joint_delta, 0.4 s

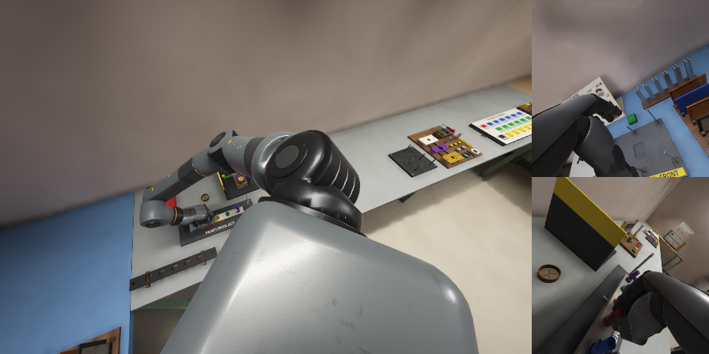R joints 51 35 -80 59 -115 98 -14, 449 -237 69, -7 -3 -100, -62 -78 7, 3, tips 16 39 122, 25 60 125, 6 57 123, -14 43 56. L joints 29 133 -48 144 -117 60 -67, 330 402 348, 0 1 -100, -51 -86 -1, 96, tips 17 13 122, 29 -106 123, 6 -107 125, -18 -107 121. Torso joints 813. Base. Head -65 54. Camera 82 -67 798, 25 -54 -81, -91 -42 0

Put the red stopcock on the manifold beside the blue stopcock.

R499503500502500501501499t500499500i500501500m500500500r500500500 L499499499501498500502500 B500500500
